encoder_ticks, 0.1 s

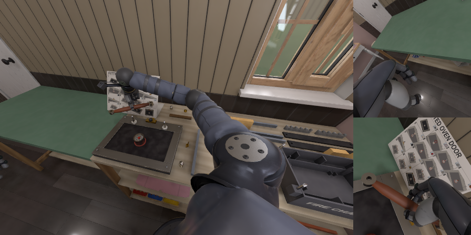R joints 72 45 -59 84 49 -91 59, 644 -324 189, -11 7 -99, 86 -49 -13, 20, tips 15 29 124, 24 64 125, 7 65 125, -10 43 56, -22 42 51. L joints 74 29 -63 61 59 -63 16, 738 207 153, 0 0 -100, -97 22 0, 29, tips 15 -24 125, 24 -69 125, 6 -69 126, -10 -40 66, -21 -39 60. Torso joints 661. Base. Head -51 42. Camera 103 -65 599, 47 -57 -67, -77 -63 0
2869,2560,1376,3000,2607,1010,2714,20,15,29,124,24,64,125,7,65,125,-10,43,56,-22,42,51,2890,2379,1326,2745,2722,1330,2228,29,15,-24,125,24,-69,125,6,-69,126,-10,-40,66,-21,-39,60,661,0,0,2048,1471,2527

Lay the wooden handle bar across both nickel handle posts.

2836,2593,1377,3039,2570,939,2888,5,16,42,121,23,58,123,6,60,124,-11,43,56,-21,41,52,2889,2379,1325,2745,2722,1331,2229,30,15,-24,125,24,-69,125,6,-69,126,-10,-40,65,-21,-39,59,661,0,0,2048,1471,2527
